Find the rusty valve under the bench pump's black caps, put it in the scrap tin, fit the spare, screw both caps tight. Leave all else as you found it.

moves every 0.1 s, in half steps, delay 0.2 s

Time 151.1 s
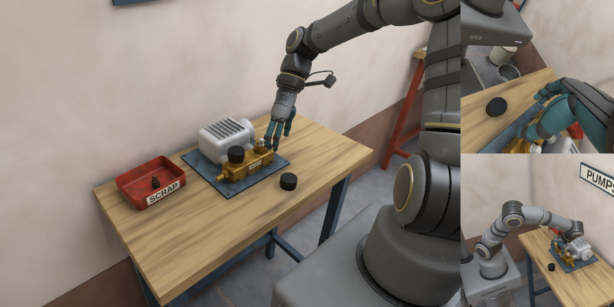C536 R530597395501600504444504417056t513507605i517573606m503576605e574514356

R509554489508500493500
R502536497
R500518500502500497500
hold
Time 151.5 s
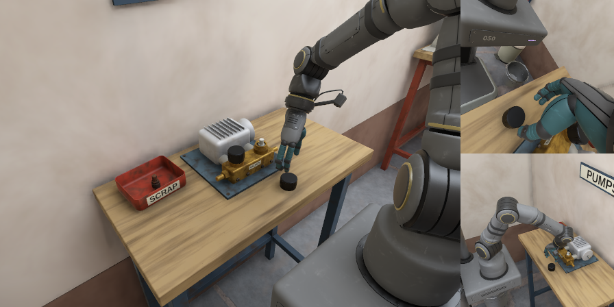C536 R534607389506599510445512417053t513507605i517572605m503573605e574511352

hold
hold
R499518502
R499536502
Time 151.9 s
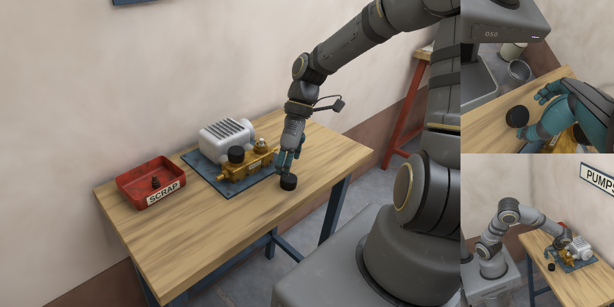C536 R534609389508599511445514418054t513506605i517573605m503572605e573512353

R499550502
R501552503502500501500
R502546501
R500538500
